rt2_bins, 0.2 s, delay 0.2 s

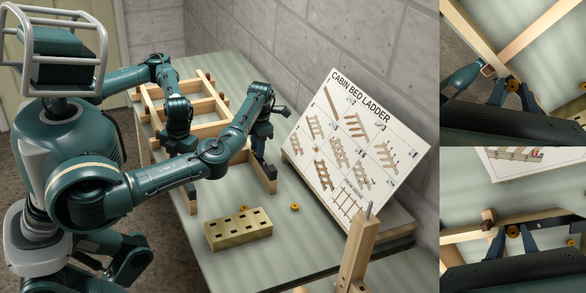R 576 27 80, 0 0 -100, 3 -100 0, 32. L 324 29 81, 0 0 -100, 61 -79 0, 32. Base. Camera 66 -1011 964, 28 75 -60, 94 -35 0

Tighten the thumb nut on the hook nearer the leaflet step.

0 128 128 128 127 128 211 180 128 128 128 128 127 211 180 128 128 128
